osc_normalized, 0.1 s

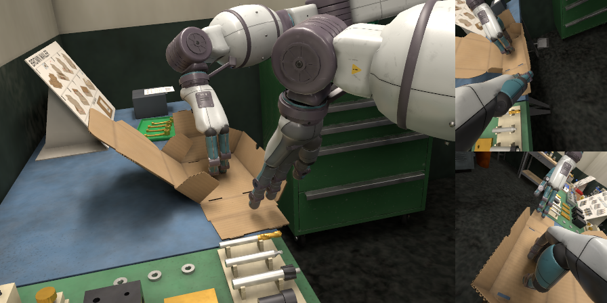R 878 33 878, 3 -15 -99, -20 97 -15, 38, tips 21 29 154, 30 87 155, 6 87 154. L 731 347 907, -18 33 -93, -48 79 37, 35, tips 73 -128 92, 38 -178 119, 7 -190 126. Base. Camera 848 883 1243, 0 -93 -38, -100 3 -9

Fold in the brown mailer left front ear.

[0.000, 0.000, 0.000, 0.000, 0.000, 0.000, 0.21, 0.000, 0.000, 0.000, 0.000, 0.000, 0.000, 0.000, 0.000, 0.000, -0.136, -0.040, -0.004, 0.000, 0.000, 0.000, 0.41, 0.000, 0.000, 0.000, 0.000, 0.000, 0.000, 0.000, 0.000, 0.000, 0.000, 0.000, 0.000]
